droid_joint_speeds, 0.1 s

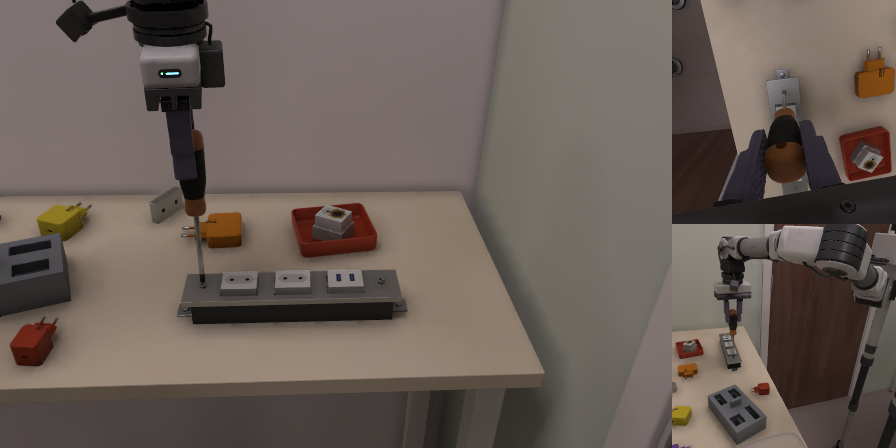R joints -60 113 91 110 69 82 -165, 704 28 198, 1 1 -100, 89 46 1, 28. Torso joints 548. Base. Camera 208 -280 474, 81 24 -53, 30 -95 2

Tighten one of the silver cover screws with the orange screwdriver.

[-0.01, 0.00, -0.01, 0.00, -0.01, 0.01, 0.00, 0.83, 0.000, 0.000, 0.000, 0.00]
